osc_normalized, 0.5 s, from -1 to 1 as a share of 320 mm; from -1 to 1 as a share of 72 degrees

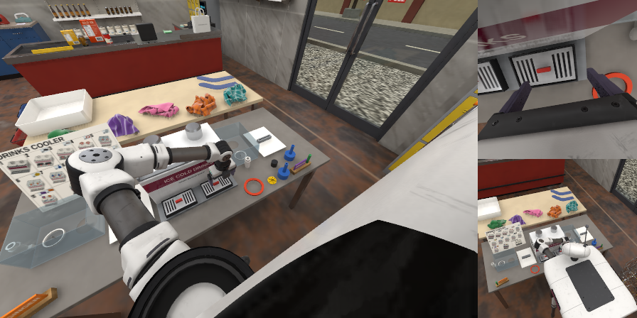R 675 -200 85, 16 1 -99, 5 -100 0, 110. Base. Camera 238 -39 740, 58 -34 -74, -51 -86 0

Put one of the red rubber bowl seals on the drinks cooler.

[-0.186, -0.347, -0.070, -0.019, 0.093, 0.138, -0.99, 0.000, 0.000, 0.000]
